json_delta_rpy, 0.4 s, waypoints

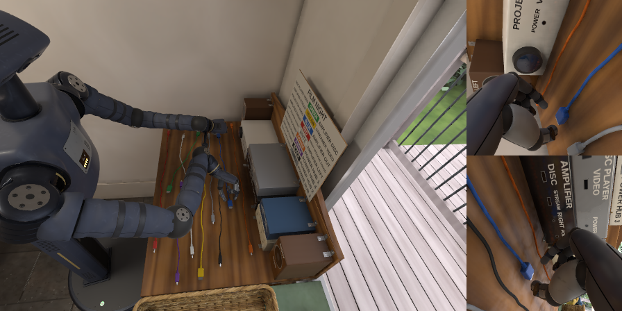R 581 -83 38, -5 -63 -78, 99 -11 2, 16, tips 15 25 124, 15 68 125, 6 44 74, -10 40 66, -21 39 60. L 637 325 39, 11 62 -78, -99 14 -3, 16, tips 15 -25 124, 15 -69 125, 6 -43 74, -10 -40 66, -21 -39 59. Base. Camera 375 -559 870, 26 63 -74, 95 -29 9

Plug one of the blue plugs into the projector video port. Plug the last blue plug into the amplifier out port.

{"right": {"position": {"x": 1.1, "y": -0.1, "z": -25.4}, "rotation": {"roll": 0.3, "pitch": -0.4, "yaw": 0.4}, "thumb": {"thumb_x": 0.1, "thumb_y": -0.4, "thumb_z": 0.0}, "index": {"index_x": -0.3, "index_y": 0.3, "index_z": 0.0}, "middle": {"middle_x": -0.1, "middle_y": -0.1, "middle_z": 0.0}, "ring": {"ring_x": 0.0, "ring_y": 0.0, "ring_z": 0.1}, "little": {"little_x": 0.2, "little_y": 0.0, "little_z": 0.1}}, "left": {"position": {"x": 0.2, "y": 0.5, "z": -26.2}, "rotation": {"roll": 0.0, "pitch": 0.1, "yaw": -0.5}, "thumb": {"thumb_x": 0.1, "thumb_y": 0.4, "thumb_z": 0.0}, "index": {"index_x": -0.1, "index_y": -0.5, "index_z": 0.0}, "middle": {"middle_x": -0.1, "middle_y": 0.1, "middle_z": 0.0}, "ring": {"ring_x": 0.0, "ring_y": -0.1, "ring_z": 0.1}, "little": {"little_x": 0.2, "little_y": 0.0, "little_z": 0.1}}}
